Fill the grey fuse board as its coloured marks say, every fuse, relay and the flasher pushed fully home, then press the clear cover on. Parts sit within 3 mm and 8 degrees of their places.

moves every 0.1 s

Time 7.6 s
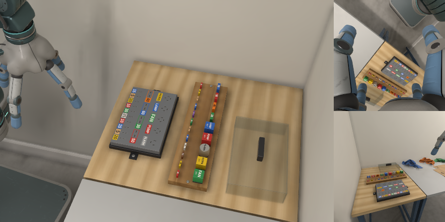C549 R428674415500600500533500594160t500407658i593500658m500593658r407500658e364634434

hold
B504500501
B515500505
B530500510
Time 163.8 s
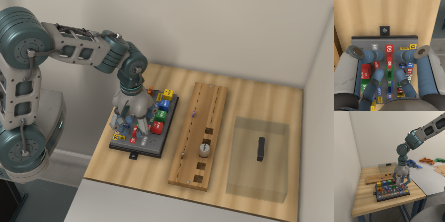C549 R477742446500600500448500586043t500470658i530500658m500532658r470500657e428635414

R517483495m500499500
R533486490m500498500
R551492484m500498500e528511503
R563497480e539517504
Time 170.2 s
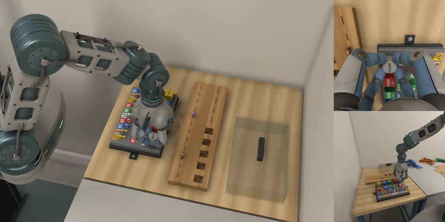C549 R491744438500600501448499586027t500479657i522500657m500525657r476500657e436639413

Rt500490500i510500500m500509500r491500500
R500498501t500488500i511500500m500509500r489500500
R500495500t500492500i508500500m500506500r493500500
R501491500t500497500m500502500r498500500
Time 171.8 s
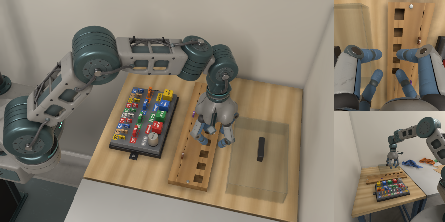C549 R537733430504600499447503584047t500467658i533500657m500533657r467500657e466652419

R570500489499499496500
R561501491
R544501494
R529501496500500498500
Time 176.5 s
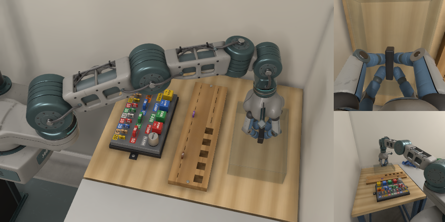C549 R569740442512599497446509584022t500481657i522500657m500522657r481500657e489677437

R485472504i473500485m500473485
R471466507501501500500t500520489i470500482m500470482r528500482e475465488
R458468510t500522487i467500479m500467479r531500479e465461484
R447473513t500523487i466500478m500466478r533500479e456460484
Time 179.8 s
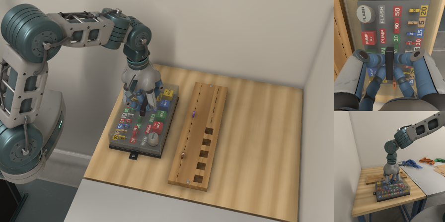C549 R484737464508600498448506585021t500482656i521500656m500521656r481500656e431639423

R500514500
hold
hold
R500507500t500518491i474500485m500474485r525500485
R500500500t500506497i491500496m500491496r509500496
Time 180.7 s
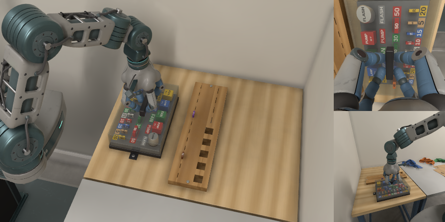C549 R484737464508600498448506585030t500477657i526500657m500526657r477500657e431639423

R500496500t500484500i515500500m500514500r484500500
R500493500t500490500i509500500m500509500r489500500
R500485500t500498500i502500500m500502500r496500500
R500477500t500501501r500500501
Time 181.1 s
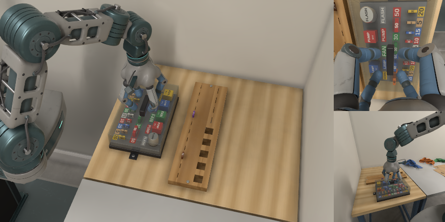C549 R484732464508600498448506585052t500465657i536500657m500536657r464500657e430638422

R500469500i498500501
R500464500m500499500
R500462500
R500464500
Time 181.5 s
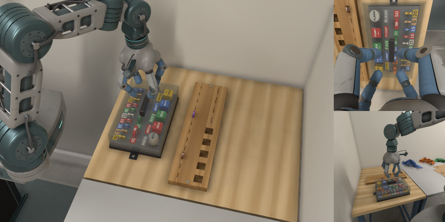C549 R484719464508600498448506585051t500465658i535500658m500535657r465500658e427636418

R500471500
R500479500
R500489500
hold
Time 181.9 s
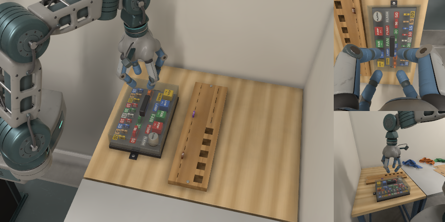C549 R484709464508600498448506585051t500465658i535500658m500535657r465500658e426635417

hold
hold
R500500500
hold
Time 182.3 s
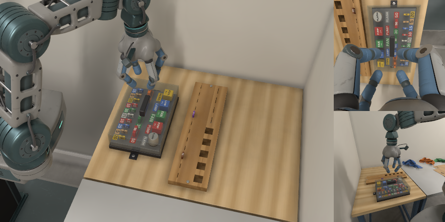C549 R484709464508600498448506585051t500465658i535500658m500535657r465500658e426635418

hold
hold
hold
hold
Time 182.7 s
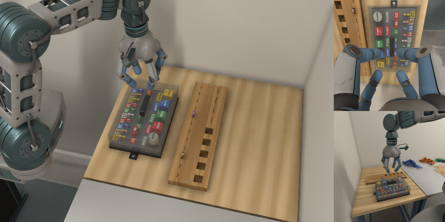C549 R484709464508600498448506585051t500465658i535500658m500535657r465500658e426635418

done
